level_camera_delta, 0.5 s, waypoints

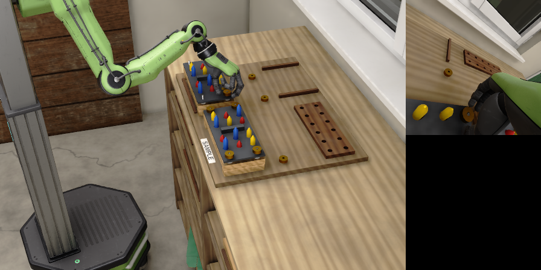R 41 968 1508, -4 99 -12, 96 0 -30, 35, tips 15 22 125, 23 72 125, 6 71 125, -10 40 66. Base. Camera 1060, -2 60 80, 100 4 0

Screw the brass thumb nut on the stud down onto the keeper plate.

R502501510488472502501t500501500i500500500m500500500r500500500 B500500500
